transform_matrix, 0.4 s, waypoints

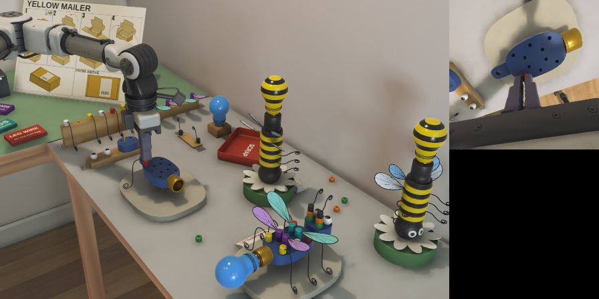R 614 -46 866, -1 -1 -100, -20 -98 1, 5. Base. Camera 134 -984 1493, 52 69 -51, 80 -60 0
matrix: 0.979 -0.203 -0.006 0.614 -0.203 -0.979 -0.007 -0.046 -0.004 0.008 -1.000 0.866; gripper: 0.005
base: 0.000 0.000 0.000

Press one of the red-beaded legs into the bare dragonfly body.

matrix: 0.980 -0.199 -0.008 0.614 -0.199 -0.980 -0.010 -0.046 -0.006 0.011 -1.000 0.853; gripper: 0.008
